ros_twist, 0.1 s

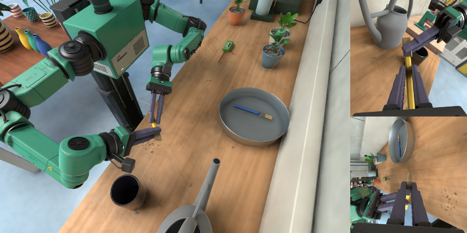R 414 -276 1107, 29 77 -57, -16 -55 -82, 9. L 379 -234 1096, 28 -85 -45, -73 -49 48, 13. Camera 629 -470 1584, -33 47 -82, 88 48 -8

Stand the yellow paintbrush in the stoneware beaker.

right_twist: {linear: {x: 0.000, y: 0.000, z: 0.000}, angular: {x: 0.00, y: 0.00, z: 0.00}}
right_gripper: {position: 0.000}
left_twist: {linear: {x: -0.003, y: 0.006, z: 0.001}, angular: {x: 0.00, y: 0.00, z: 0.00}}
left_gripper: {position: 0.040}
